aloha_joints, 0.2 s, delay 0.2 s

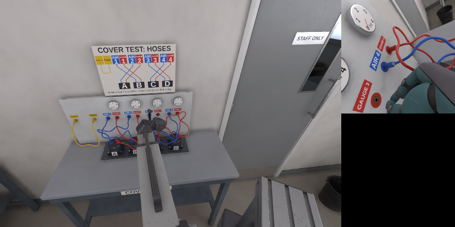R joints 50 86 60 131 44 -23, 431 -618 1062, 62 -70 -35, -78 -51 -37, 7, tips 22 41 122, 21 52 120, 4 74 122, -13 74 120, -28 76 107. Torso joints 699. Base. Head -64 35. Camera -9 90 1696, 35 -74 -58, -90 -43 0
[0.876, 1.501, 0.060, 2.280, 0.774, -0.401, 0.08, 0.022, 0.041, 0.122, 0.021, 0.052, 0.120, 0.004, 0.074, 0.122, -0.013, 0.074, 0.120, -0.028, 0.076, 0.107, 0.699, 0.000, 0.000, 0.000, -1.123, 0.615]

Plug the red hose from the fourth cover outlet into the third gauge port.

[0.875, 1.511, 0.058, 2.288, 0.781, -0.411, 0.02, 0.018, 0.035, 0.121, 0.019, 0.059, 0.121, 0.005, 0.051, 0.099, -0.011, 0.050, 0.099, -0.024, 0.060, 0.104, 0.699, 0.000, 0.000, 0.000, -1.123, 0.615]
